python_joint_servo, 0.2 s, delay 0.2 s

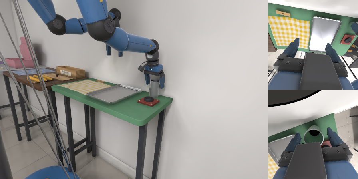R joints 5 17 69 0 -69 2, 604 -259 78, 30 -3 -95, -11 -99 -1, 94. L joints -24 25 87 0 -112 24, 532 14 234, 0 0 -100, 0 -100 0, 94. Torso joints 819. Camera -129 -643 289, 77 56 -30, 60 -80 5
right.servo_j([0.082, 0.299, 1.209, -0.002, -1.199, 0.031])
right.gripper.move(0.094)
left.servo_j([-0.420, 0.437, 1.524, 0.000, -1.961, 0.420])
left.gripper.move(0.094)
torso.move(0.819)

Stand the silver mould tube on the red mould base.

right.servo_j([0.081, 0.307, 1.175, -0.005, -1.167, 0.032])
left.servo_j([-0.420, 0.438, 1.523, 0.000, -1.961, 0.420])
